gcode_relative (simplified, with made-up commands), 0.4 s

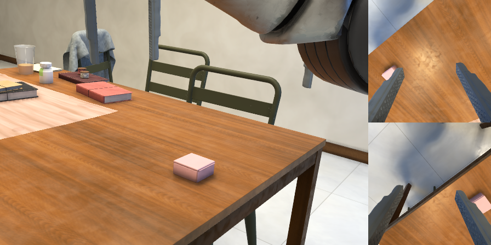R 401 1 259, 0 0 -100, 0 100 0, 80. L 331 379 302, 7 -6 -100, -24 97 -8, 80. Camera -276 369 390, 94 -14 -30, -12 -99 7

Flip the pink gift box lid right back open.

T2 G91 G1 X4.3 Y49.8 Z-56.5 A-6.7 B-0.4 C17.3 S80.0
